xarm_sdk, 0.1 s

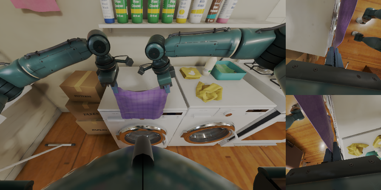R 449 -118 1056, 7 -36 -93, 100 0 7, 2. L 446 126 1058, 7 -4 -100, -100 1 -7, 2. Base. Head 0 45. Camera 111 0 1359, 71 0 -71, 0 -100 0
right.set_servo_cartesian([448.7, -117.6, 1056.2, 175.7, 21.2, 88.4])
right.set_gripper_position(15)
left.set_servo_cartesian([445.6, 126.5, 1057.7, -176.1, -2.5, -90.6])
left.set_gripper_position(15)
base.move(0.0, 0.0, 0.0)
head.move(0.0, 44.9)

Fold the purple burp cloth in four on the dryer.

right.set_servo_cartesian([454.2, -117.6, 1053.2, 175.7, 21.2, 88.5])
right.set_gripper_position(2)
left.set_servo_cartesian([450.7, 127.0, 1054.7, -176.2, -2.5, -90.6])
left.set_gripper_position(0)
base.move(0.1, 0.0, 0.0)
